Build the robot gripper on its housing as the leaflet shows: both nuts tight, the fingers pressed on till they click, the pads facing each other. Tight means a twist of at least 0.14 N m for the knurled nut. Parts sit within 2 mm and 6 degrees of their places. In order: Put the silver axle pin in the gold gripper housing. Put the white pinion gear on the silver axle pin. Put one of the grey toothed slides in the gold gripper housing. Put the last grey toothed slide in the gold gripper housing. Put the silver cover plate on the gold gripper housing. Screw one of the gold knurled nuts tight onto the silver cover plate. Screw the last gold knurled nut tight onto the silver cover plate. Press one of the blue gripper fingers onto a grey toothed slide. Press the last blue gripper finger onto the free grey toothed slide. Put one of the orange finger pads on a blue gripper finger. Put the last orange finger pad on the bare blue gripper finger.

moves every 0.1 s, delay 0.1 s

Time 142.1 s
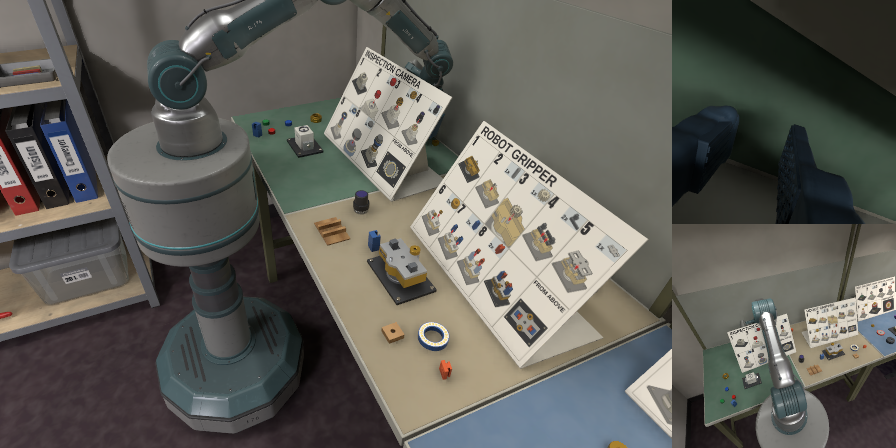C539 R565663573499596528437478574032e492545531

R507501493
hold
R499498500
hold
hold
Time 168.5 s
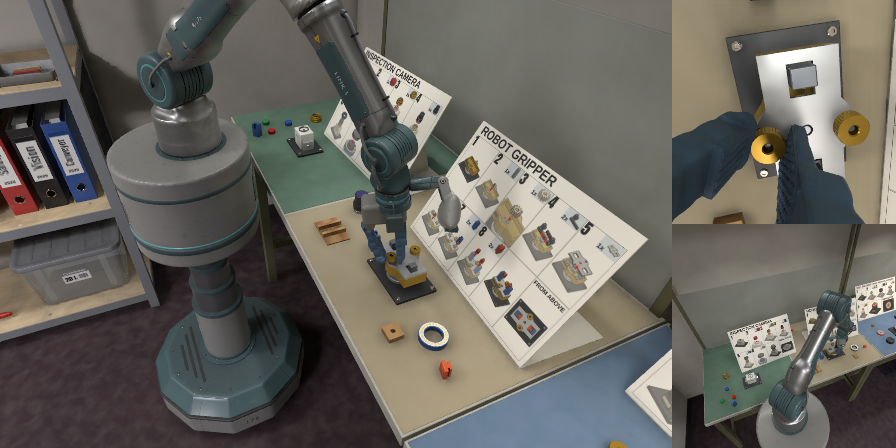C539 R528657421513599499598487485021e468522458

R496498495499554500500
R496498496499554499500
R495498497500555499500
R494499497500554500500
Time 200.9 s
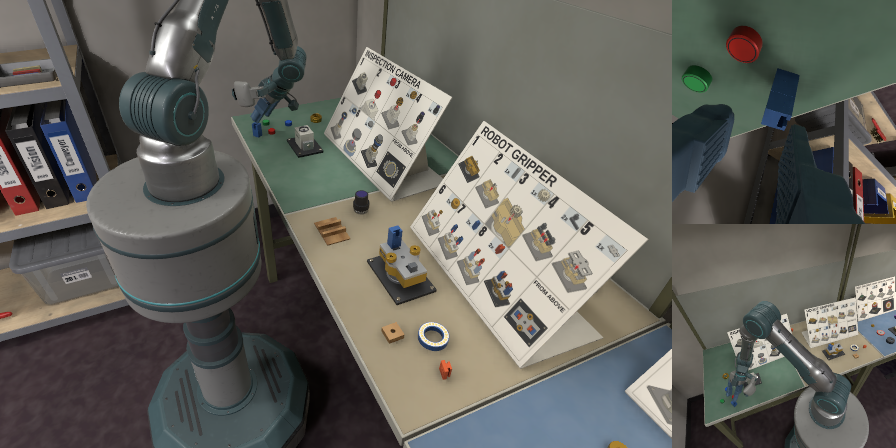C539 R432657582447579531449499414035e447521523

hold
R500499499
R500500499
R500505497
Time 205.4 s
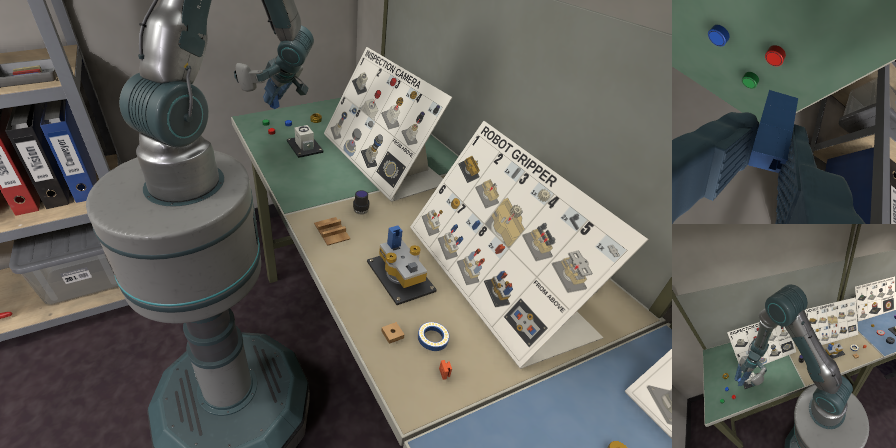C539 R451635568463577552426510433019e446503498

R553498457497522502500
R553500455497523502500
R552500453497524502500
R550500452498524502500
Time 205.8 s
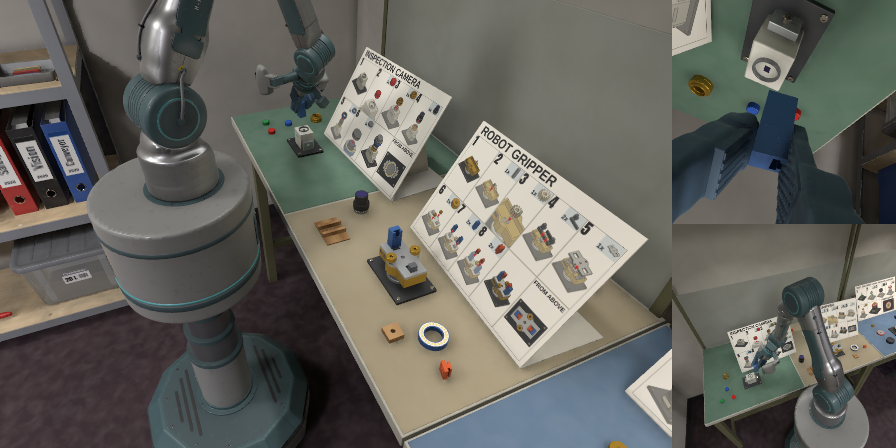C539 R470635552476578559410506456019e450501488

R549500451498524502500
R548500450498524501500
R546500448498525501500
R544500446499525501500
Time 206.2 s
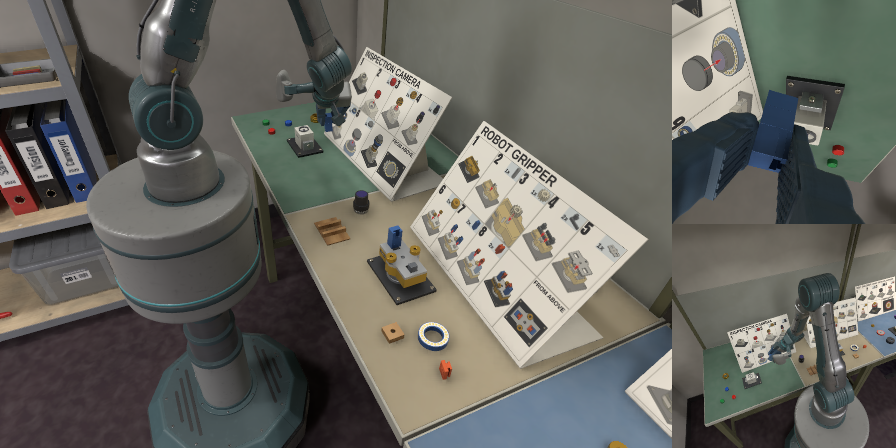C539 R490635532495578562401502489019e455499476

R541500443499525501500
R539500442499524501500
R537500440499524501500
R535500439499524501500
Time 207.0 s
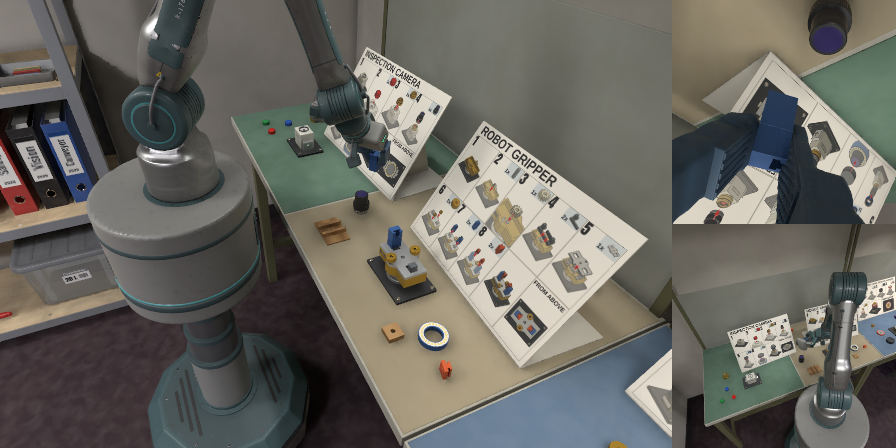C539 R520635482533579552416499554019e458498453

R523500434499521499500
R520500434499520499500
R519500433499519498500
R517500432499518498500
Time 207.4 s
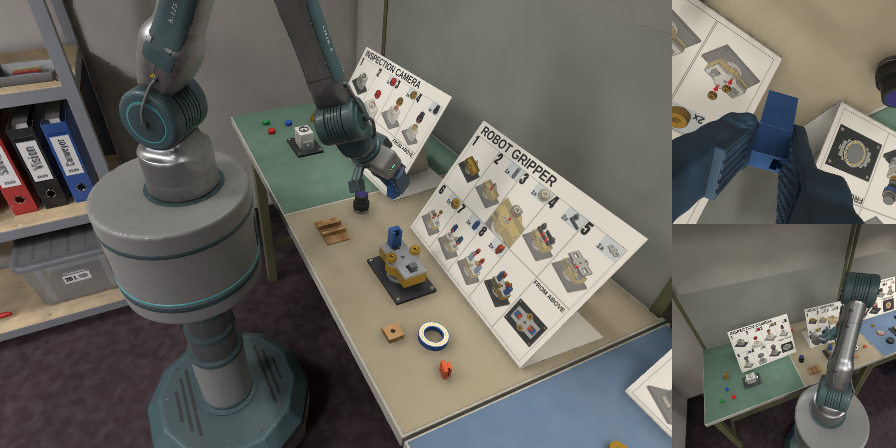C539 R529635455547578541435499576019e458499443

R516503432498517499500
R515506435498515499500
R513511443499513499500
R509516454500510500500
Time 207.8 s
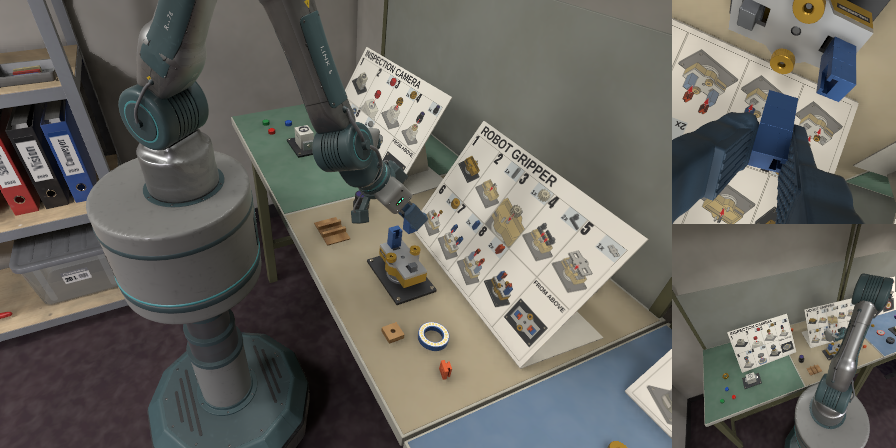C539 R536637425557578528455501589019e460504429

R505518471500506502500
R502517486500503502500
R500511495500502501500
hold
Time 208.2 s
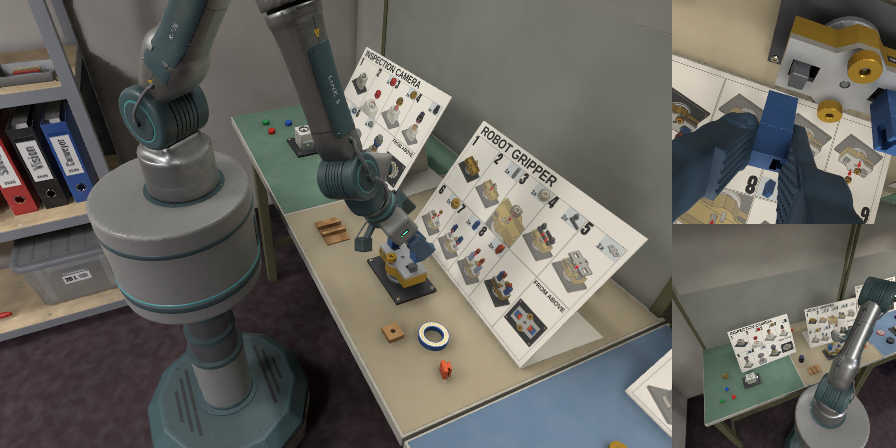C539 R538644416557579525460499592019e464508424

R499499500
hold
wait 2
R498499502
hold
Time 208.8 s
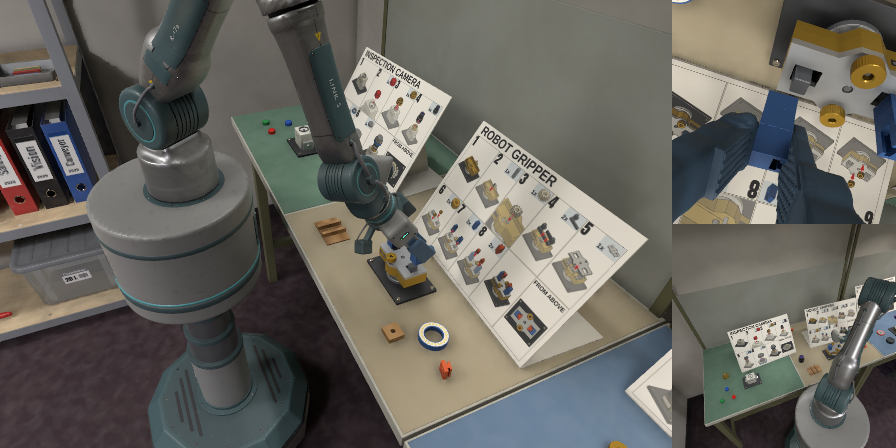C539 R538644416557579525461499592019e465509423

hold
hold
R497500504
R496501507500500501500
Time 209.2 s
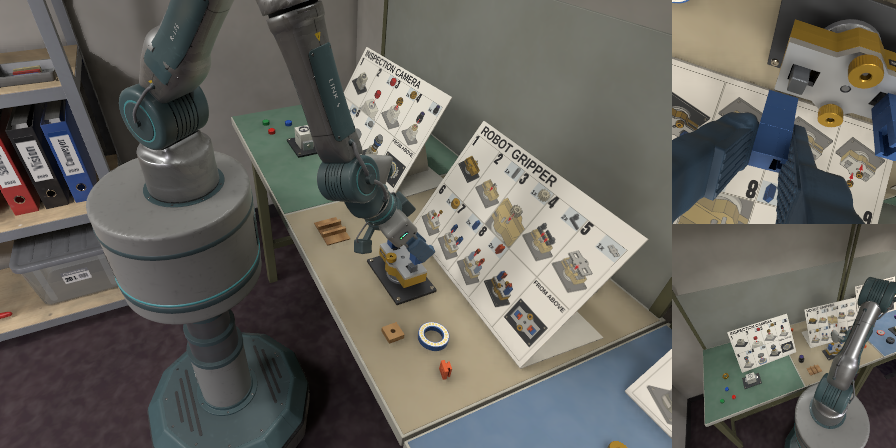C539 R538645417557579525461499592019e465509423

R496504506
R497507504
R498509502
R498507501
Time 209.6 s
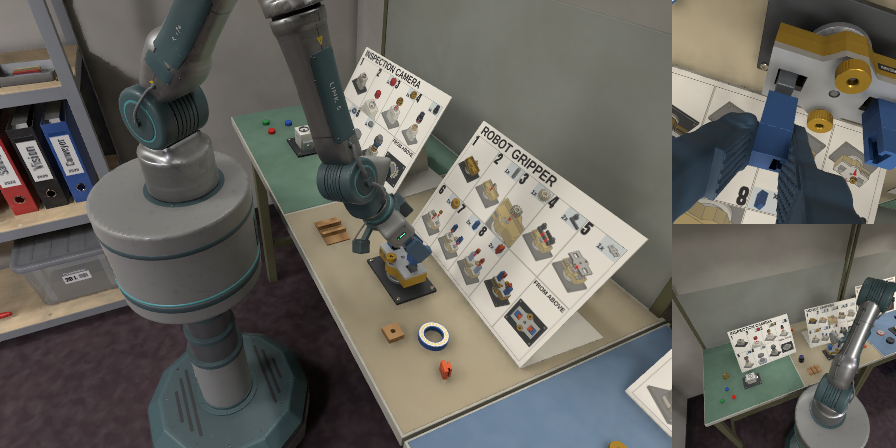C539 R537647419556579525461499592019e466510424

R498505500500501500500
R498504500
R499505500
R500506500
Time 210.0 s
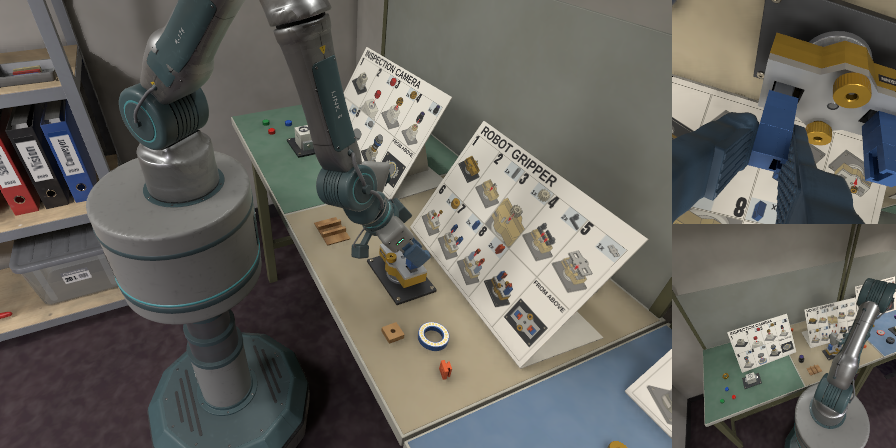C539 R537650419556579524462499592019e468511422

R499506500
R499505500
hold
R499502501
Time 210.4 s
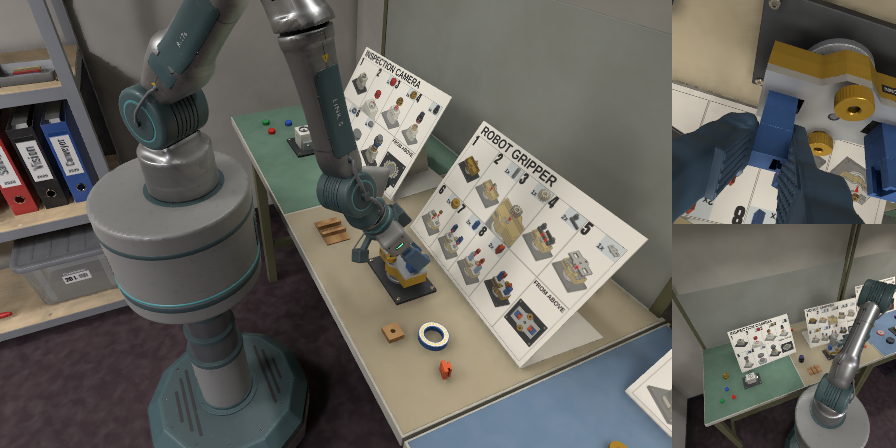C539 R537652418556579524462499592019e470513421

hold
hold
R499499501
R499497501
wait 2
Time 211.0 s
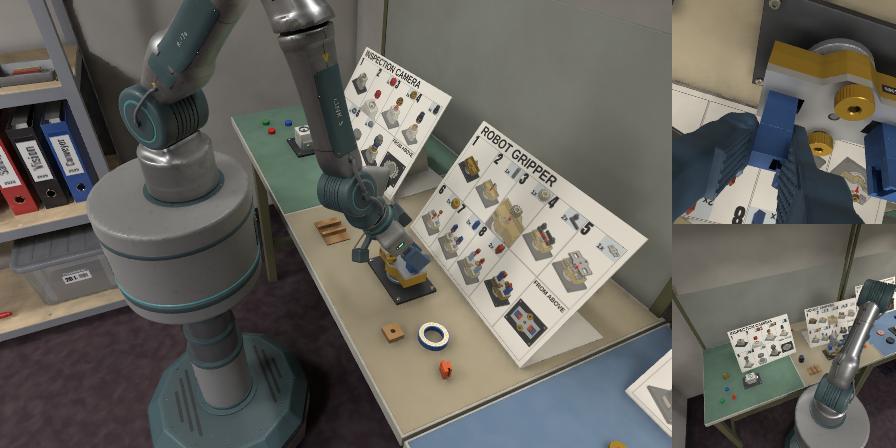C539 R537652418556579524462499592019e470513421

hold
R499497501500500500514
R499497501500500500511
hold
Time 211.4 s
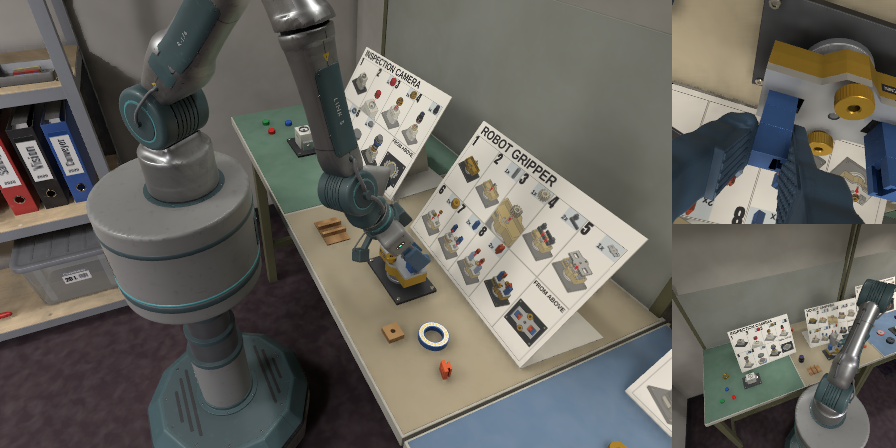C539 R537652419556580524462499592025e470513422

R498499500
hold
hold
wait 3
R496490500
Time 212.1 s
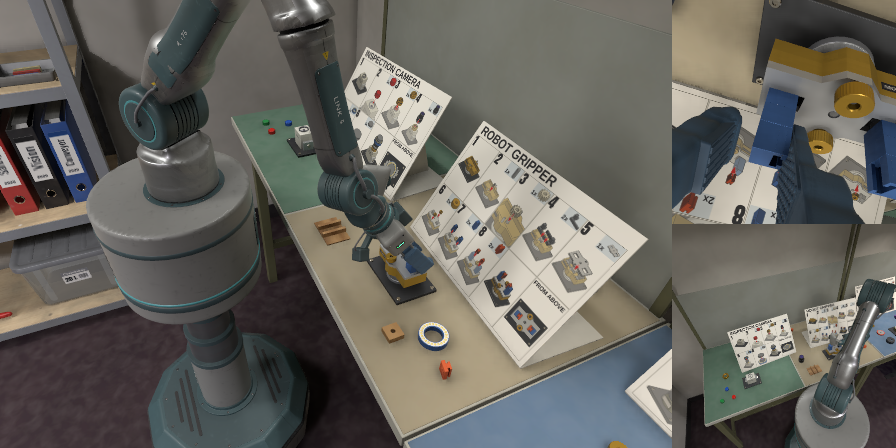C539 R537652419556580524462499592030e470513422

R493481500500500500508
R493470500500500499500
R497466498499500499500
R502470487496503498500
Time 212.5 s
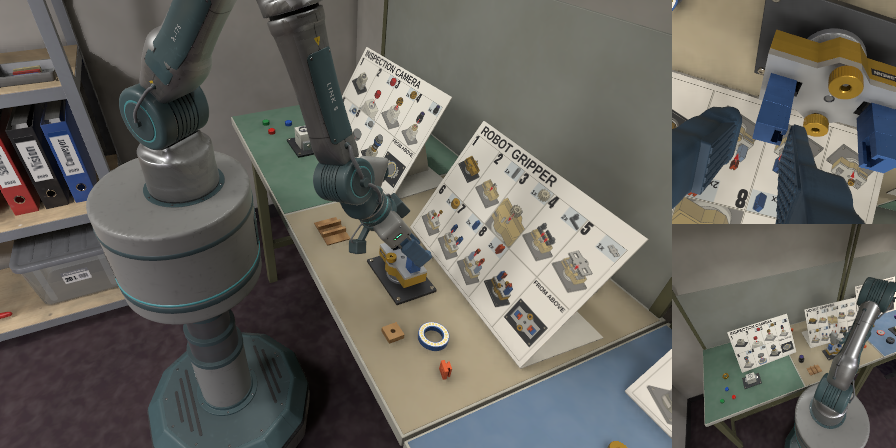C539 R535645418556579524462499592033e465508424

R506479475493507498500
R508488465487509499500
R509492460482509501500
R508494459479510503500
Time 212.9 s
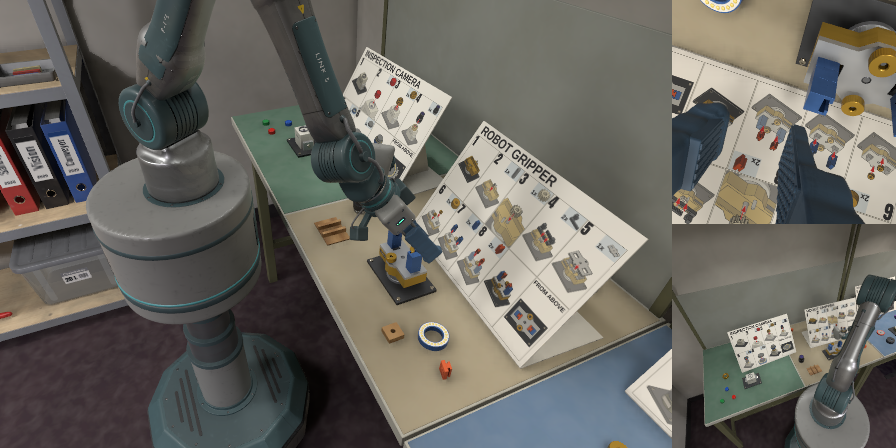C539 R538636409559580511470509595038e458503428

R506496456474504510500
R505499453467495520500
R505499455471493522500
R503501469485499518500
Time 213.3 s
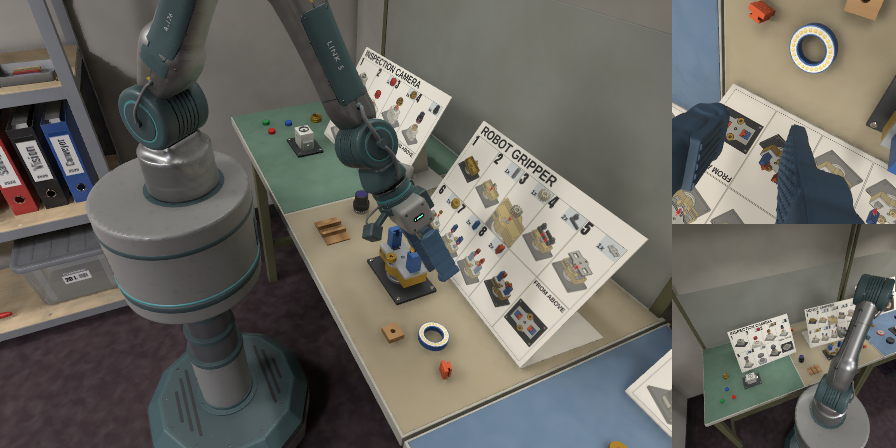C539 R541636390547586478469539587038e461504431

R499504481495504514500
R499506486499505513500
R499506485499506512500
R499506484500506512500
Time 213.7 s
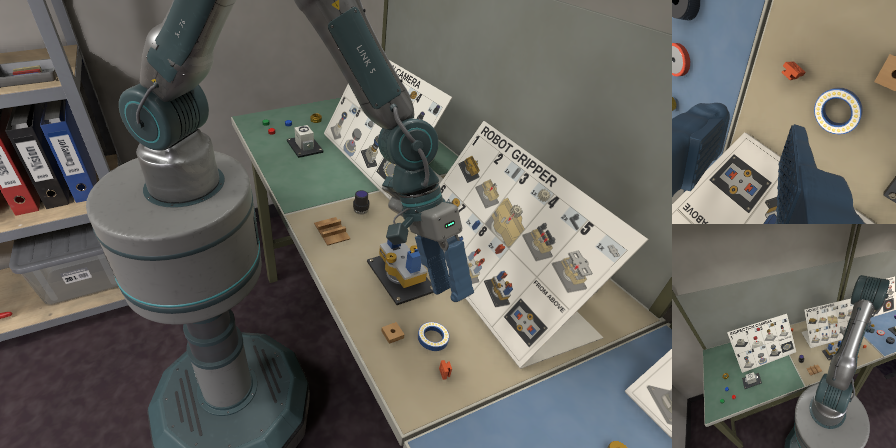C539 R542637380526590467460542582038e468508429

R499512483506510511500
R499520481516515511500
R501527481524519510500
R502535486528518506500
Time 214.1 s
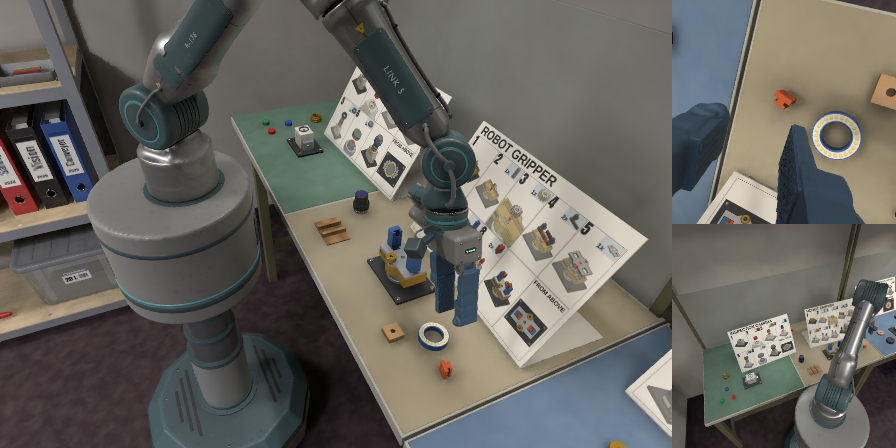C539 R542643372506596474467526591038e476517422

R501542492530514502500
R499537497523509500500
R499526499513505500500
R499513502
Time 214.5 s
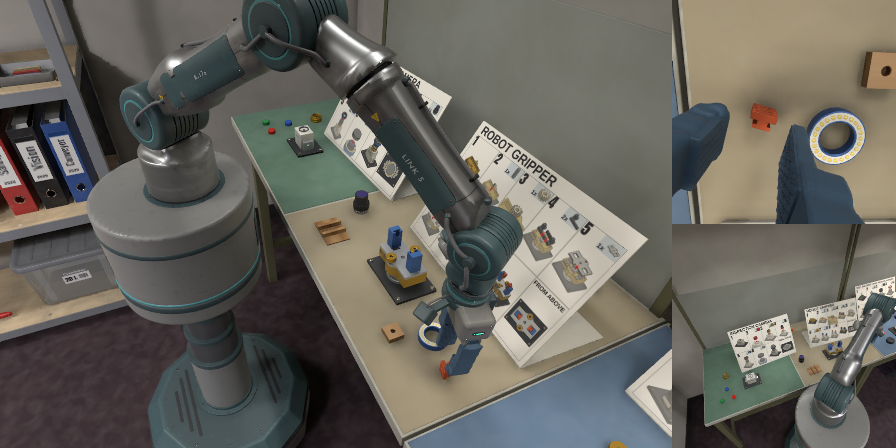C539 R543659368498599513487487598038e483537405

hold
hold
hold
hold
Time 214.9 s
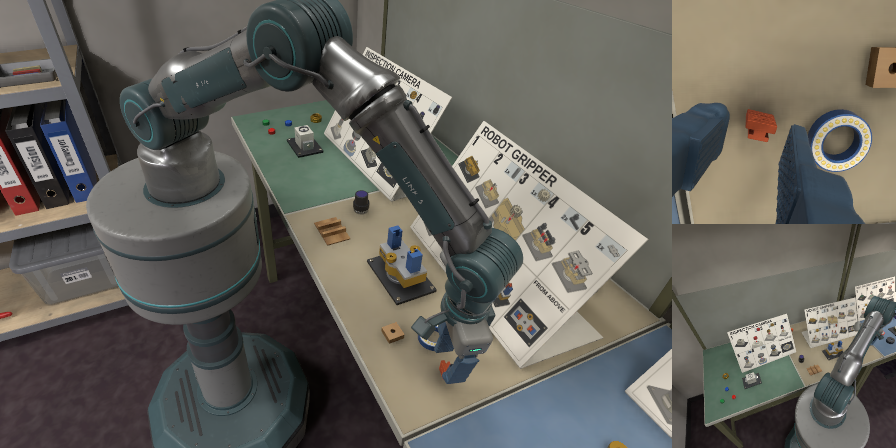C539 R543663368498599517488483598038e484541403

hold
R498505501
R497510501500501500500
R498512500
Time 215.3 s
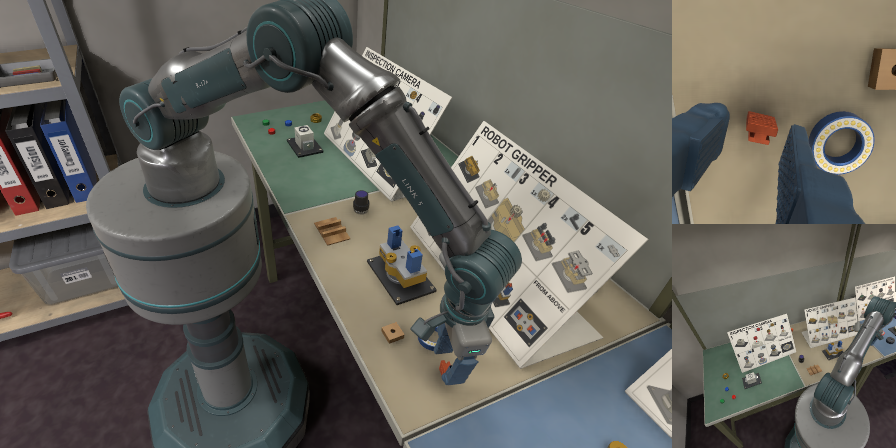C539 R543664368498599517488483598038e484541403

R499510499
R499508499
R499505499
R499502499
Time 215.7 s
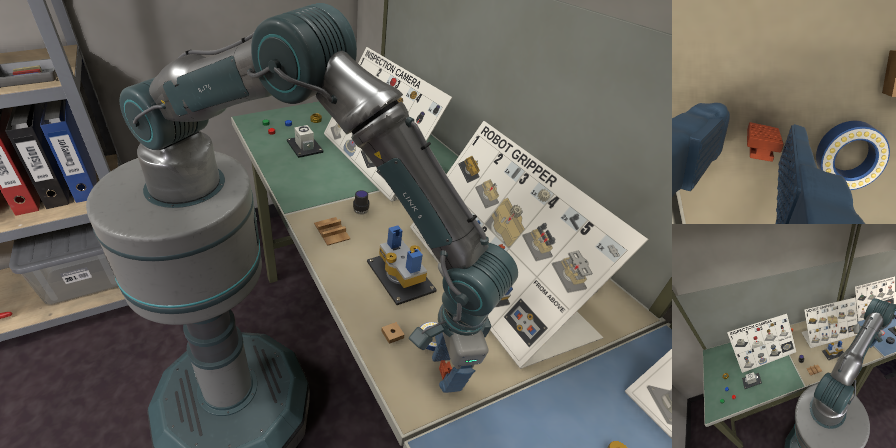C539 R543669368498599517489483598038e486544401

hold
hold
R498498501500500500480
hold
hold
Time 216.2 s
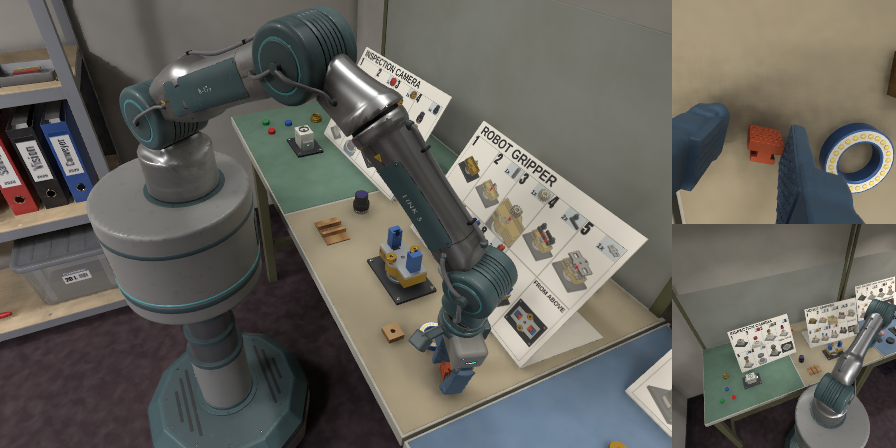C539 R543669368498599517489483598038e486545401

R499499500
hold
hold
R499498501500500500495
R499495501
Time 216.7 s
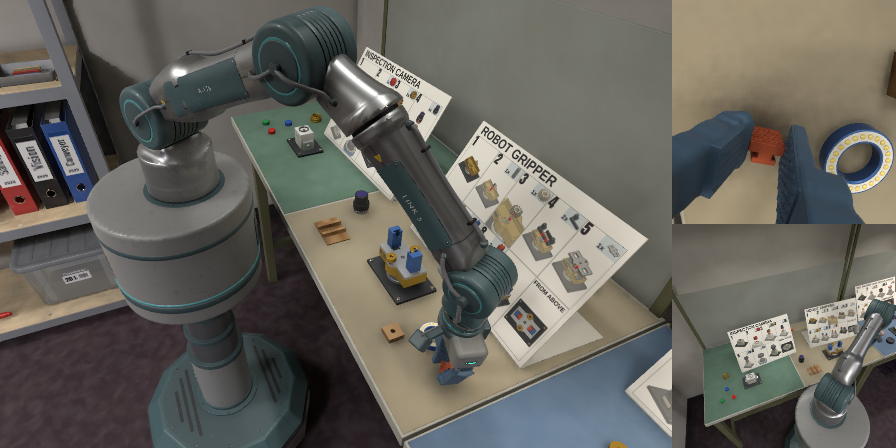C539 R543669367498599517489483598022e486545401

R499492501
R498491500
R498492500
R499494500
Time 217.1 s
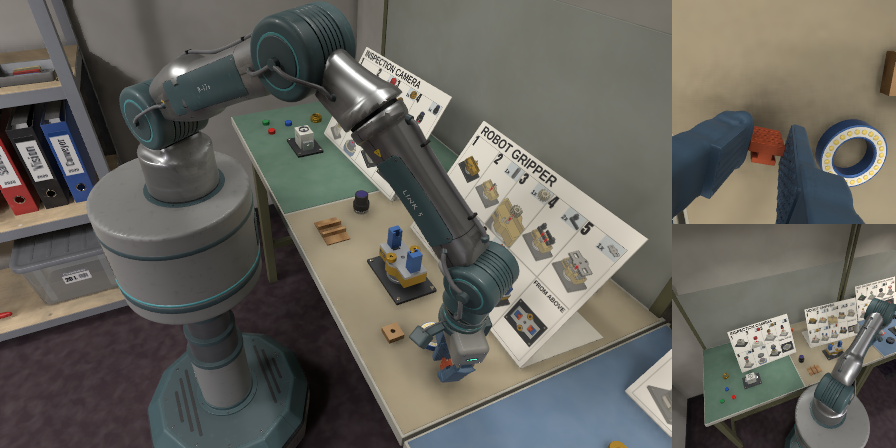C539 R543667368498599517489483598022e485544401

hold
hold
hold
R499490501500501499500
R499480501499503498500
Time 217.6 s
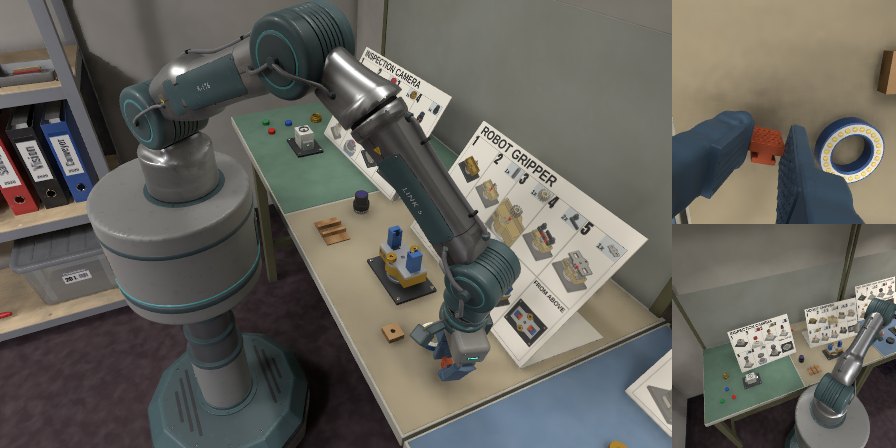C539 R543666367498599517489483598022e485543402

R498466504497509497500
R498457509497516497500
R498452517497524496500
R497455525498531496500
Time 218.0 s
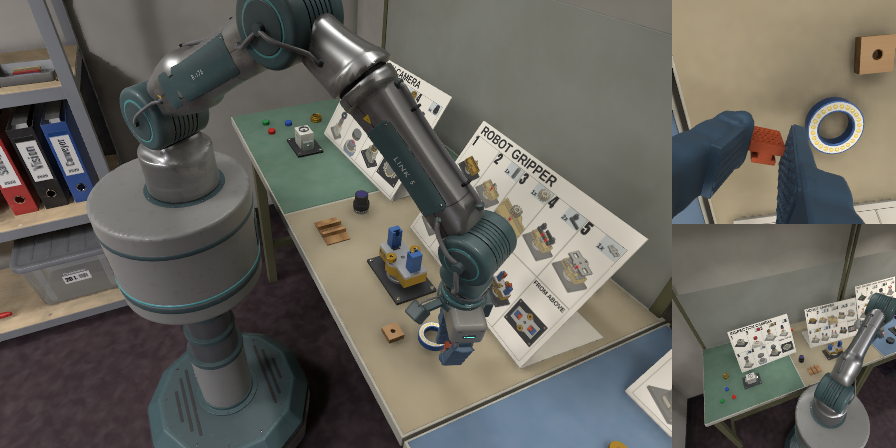C539 R543652370505599513506487599022e478528408

R495462534500536497500
R494471541502538497500
R494483546503539498500
R493491551504539498500
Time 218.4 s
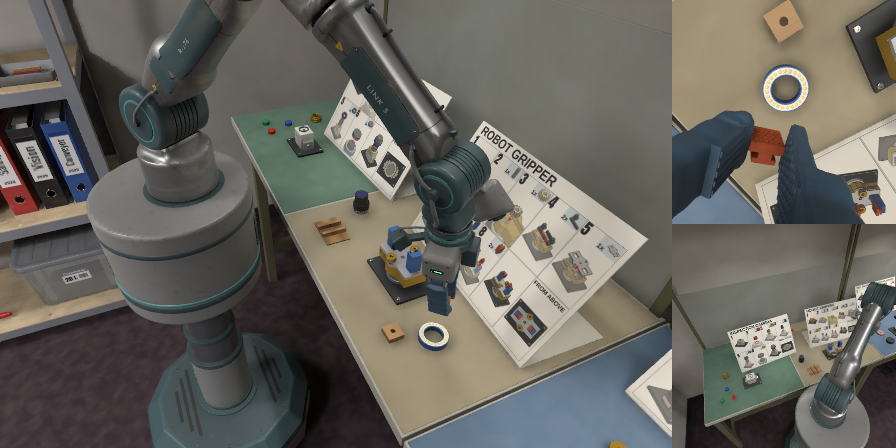C539 R541638385515599507555486583022e469513421

R492497556506537499500
R491499558506533499500
R491504554505523500500
R492507546504513501500
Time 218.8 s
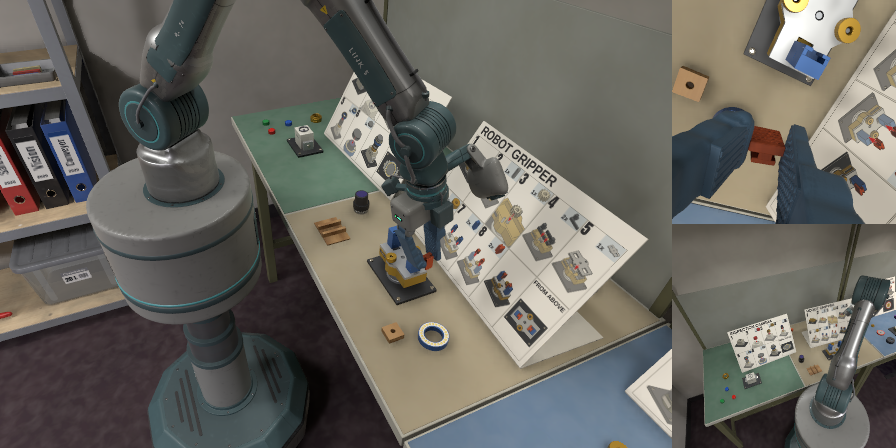C539 R539637408519598505588481544022e466506433

R494510531503505503500
R496510518503501503500
R497506508
hold
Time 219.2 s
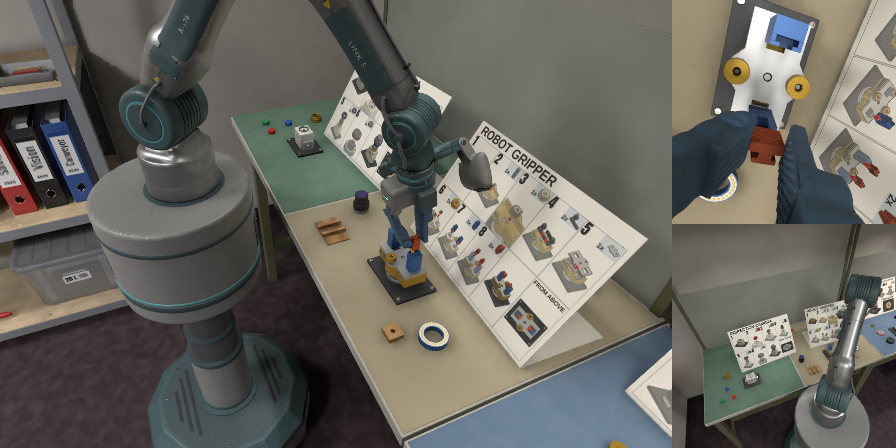C539 R537642419516598507591482537022e468506436

hold
hold
R499501500499500500500
R498503500498500500500
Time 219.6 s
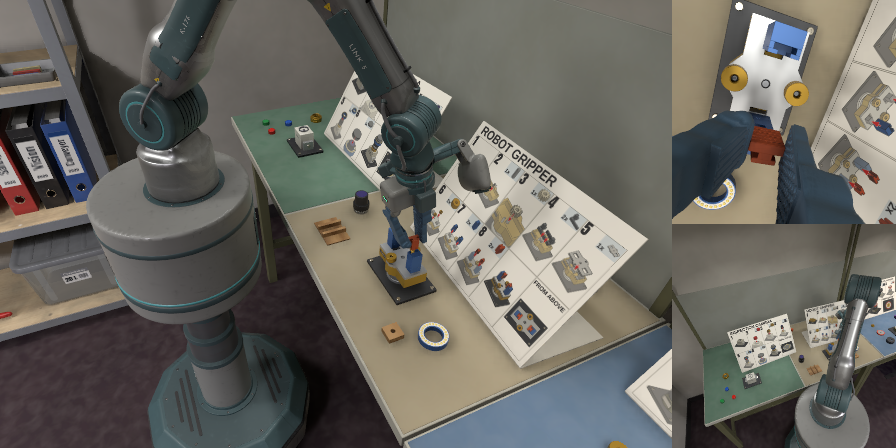C539 R537642419516598508591482537022e468507436

R498504501
R498502501
R499501501
R499501500
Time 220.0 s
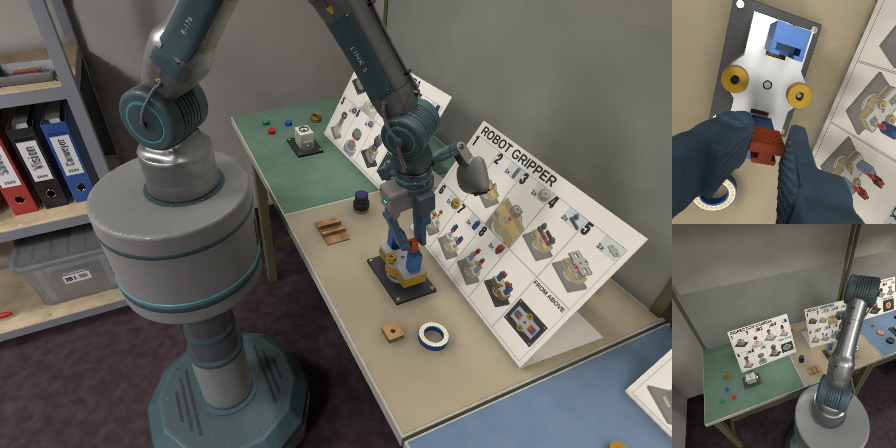C539 R537644419516599506591483538022e469507436

hold
hold
hold
hold
hold
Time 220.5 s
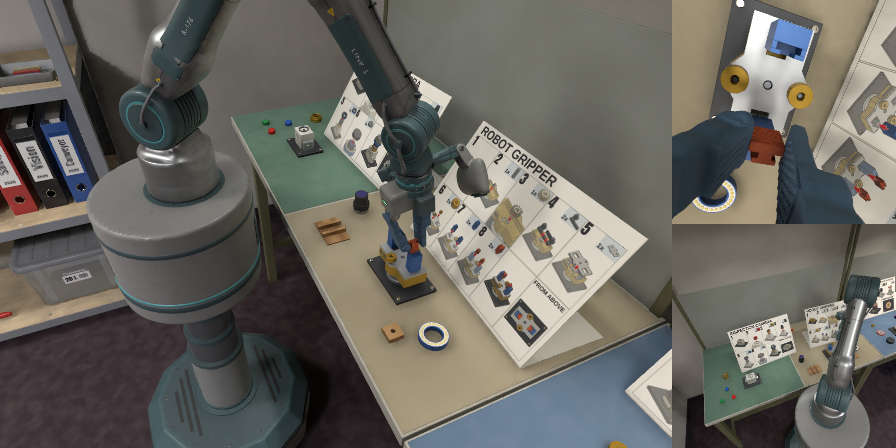C539 R537644419516599506591483537022e469507436

R499501501
R499504501
R499506501
R498505500
R498504500
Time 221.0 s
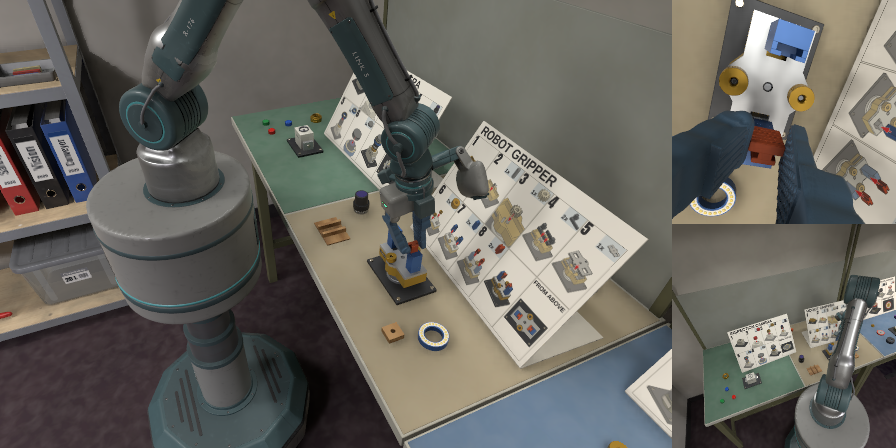C539 R537646420516599506591483537022e470508436

R498504500
hold
R499500501500500500514
R499499501500500500511
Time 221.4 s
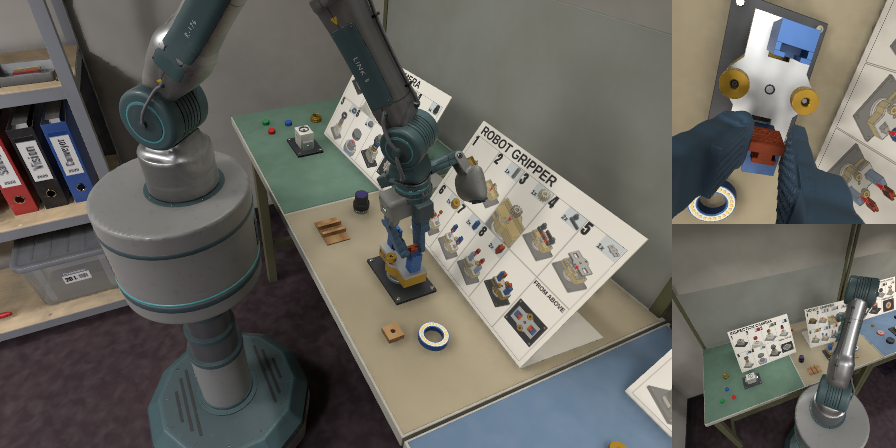C539 R536648419516599506591483538022e471509435

hold
hold
hold
hold
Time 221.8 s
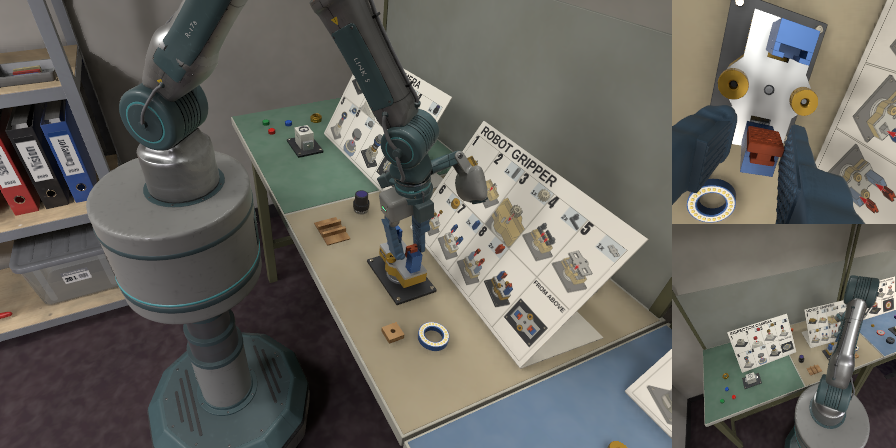C539 R537648420516599506591483538033e472509435

hold
R499490500
R500481502500500500503
R501477509500499500500
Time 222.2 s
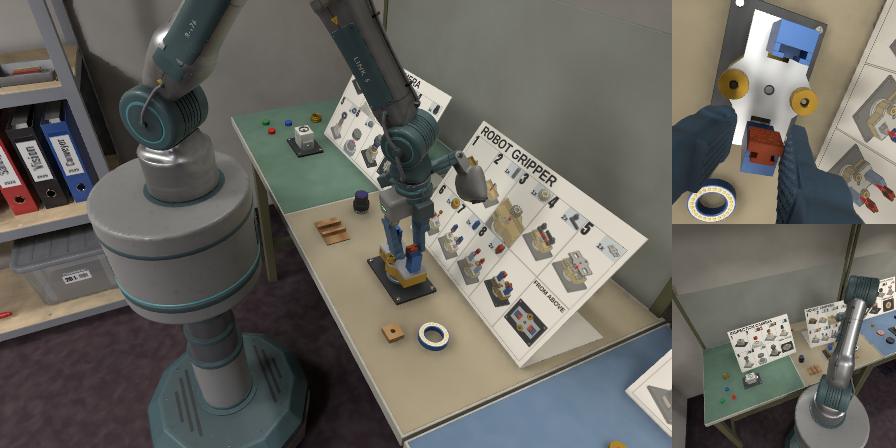C539 R537647420516599506591483537033e471509436

R501478519500498500500
R503478533500496501500
R506476545501495501500
R508475552501495501500
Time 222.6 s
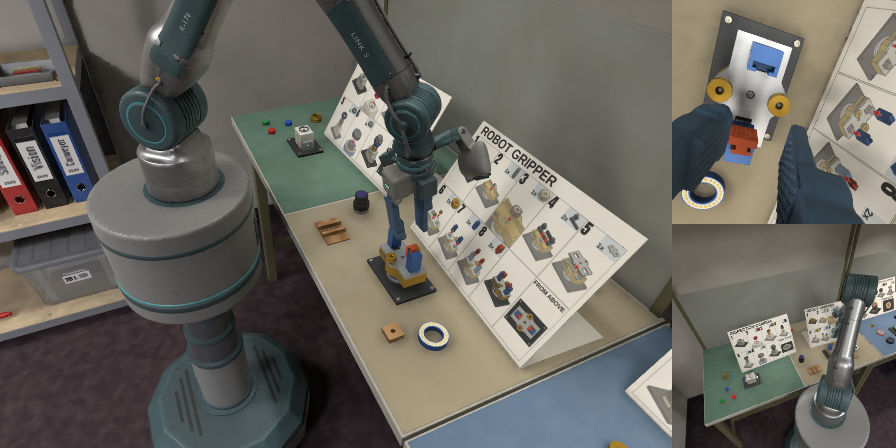C539 R538638427515599507590484540036e466504441

R509475554501495501500
R511475555501496501500
R513475555501497501500
R515476554
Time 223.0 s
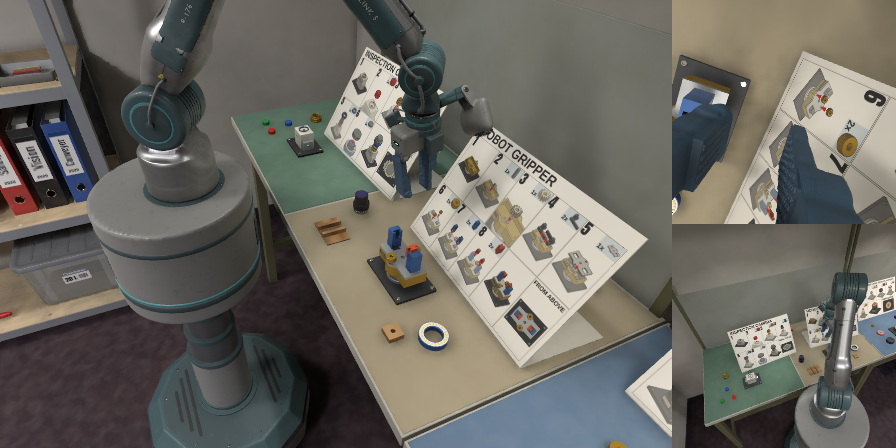C539 R542628449513599508587485546036e463501451

R517477554500500500500
R522478552501503499500
R526480550501507499500
R532483545502512499500
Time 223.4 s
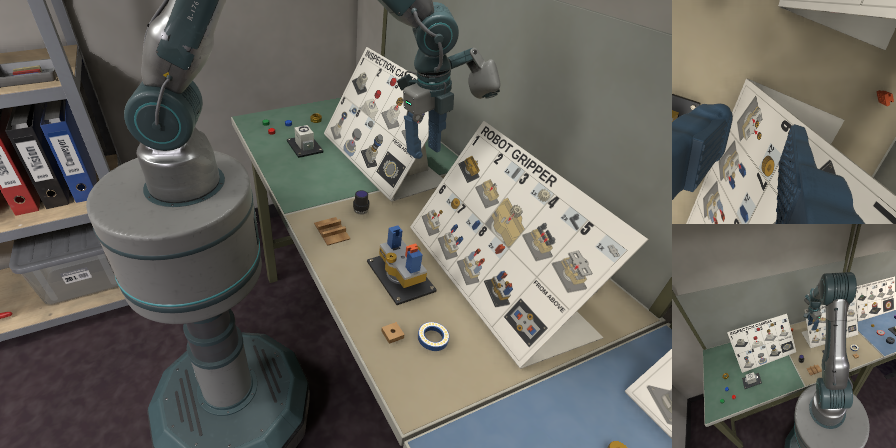C539 R550619471512599507588486546036e464502460

R537486541503516498500
R542492534505522498500
R546497527506527498500
R548505520508533499500
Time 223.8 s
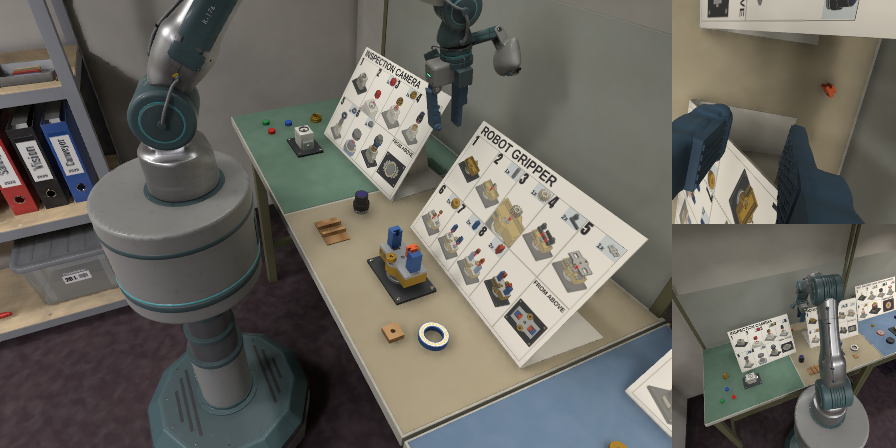C539 R566614488515599507596483524036e472508468

R548513515509537499500
R543524511510538499500
R537532510510536499500
R527540510508530500500
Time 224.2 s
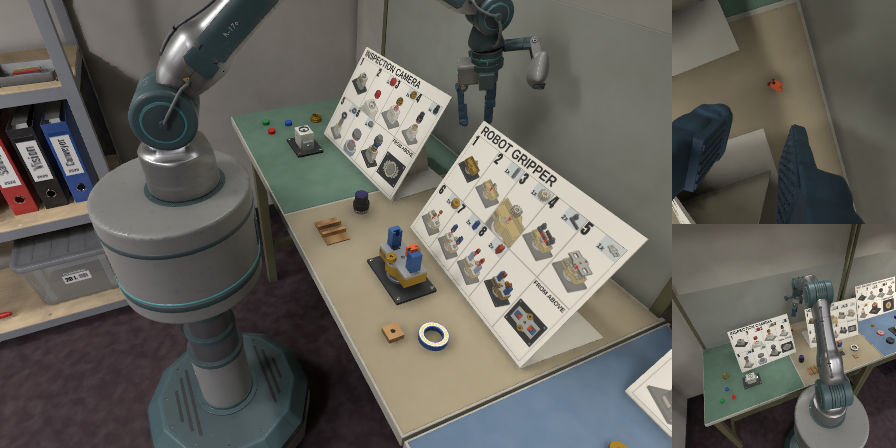C539 R586619495519598509595484472036e487521472

R517545509506522500500
R507549506503512500500
R500549503500503499500
R494548501496494499500
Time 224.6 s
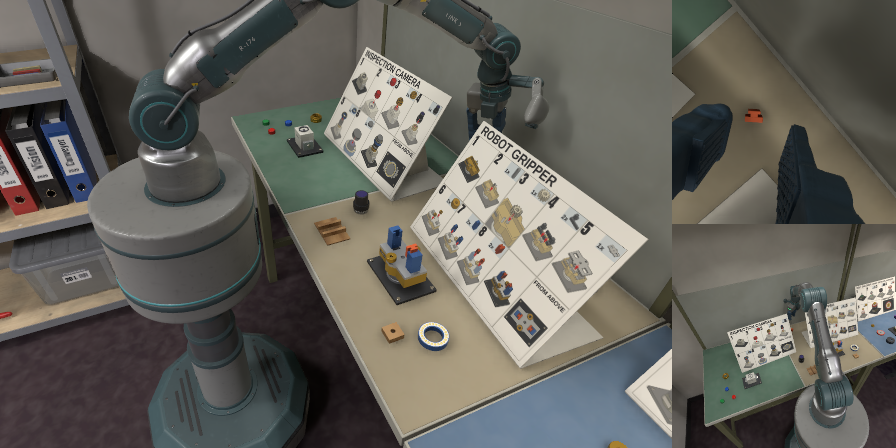C539 R595638499521597510580489441036e496534474

R490544500494487498500
R490534500494485498500
R492523499495487499500
R495510499497493500500
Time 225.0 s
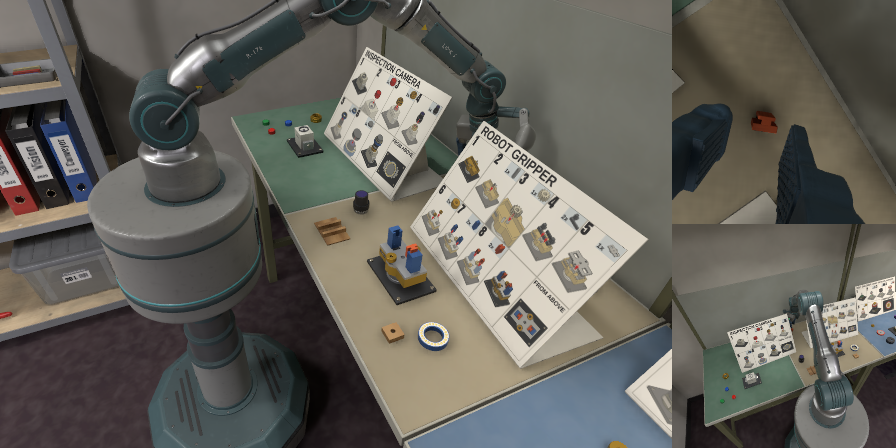C539 R592656499521597507587484454036e500541477

R497503499499497500500
hold
hold
R502503499
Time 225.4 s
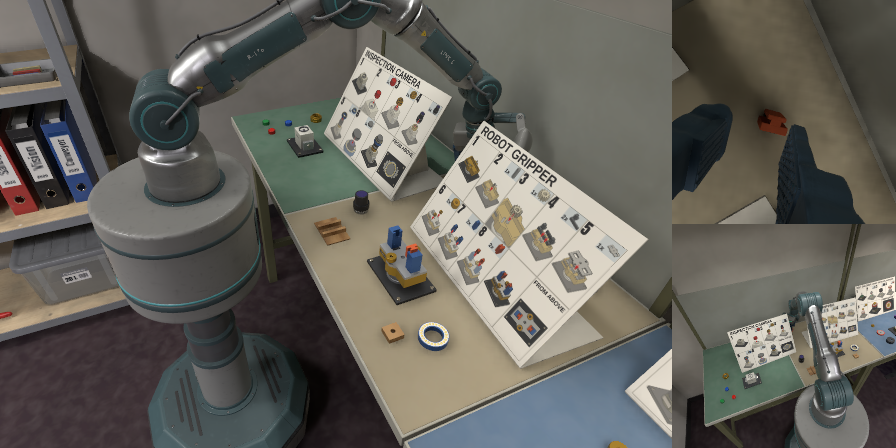C539 R591660499521598506590483461036e501542477

R505508499500501499500
R507514498
R506516499
R502515499
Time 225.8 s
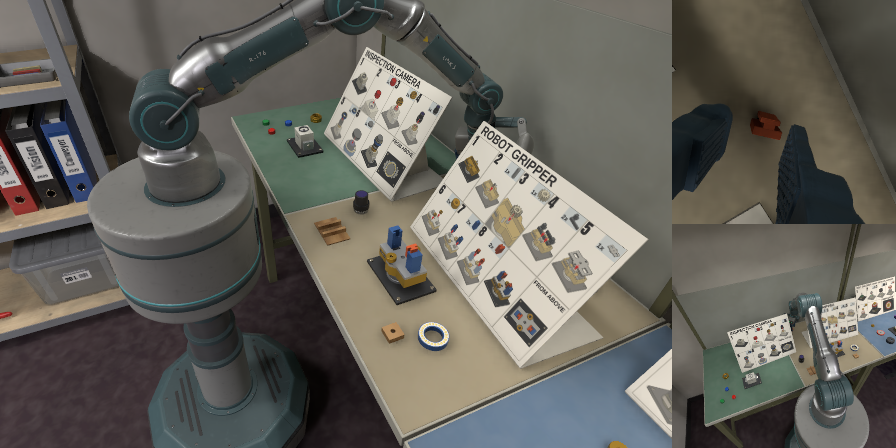C539 R593663499522597506590482460036e503546477

R499510501
R497507501
R497505501500500500500
hold
